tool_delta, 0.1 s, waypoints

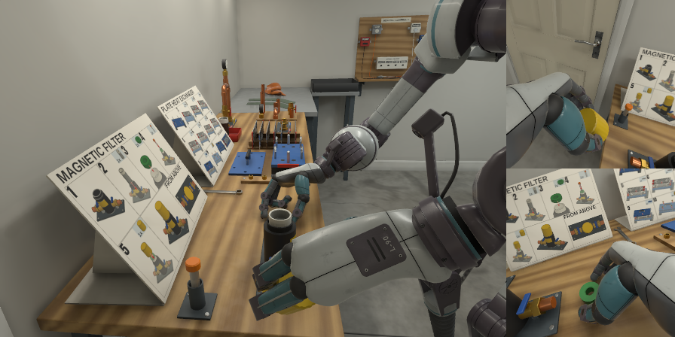R 51 438 724, -37 69 -62, -86 0 51, 36, tips 21 19 153, 21 97 155, 9 55 93. L 42 279 313, -29 77 57, 89 0 45, 50, tips 22 -23 153, 30 -92 154, 6 -94 154. Base. Camera 457, -1 39 92, 100 3 0

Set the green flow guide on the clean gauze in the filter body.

R500500502500500500487t500510500i501489500m500500500 L500501500500500499484t501482497i499511498m501508498 B500501500
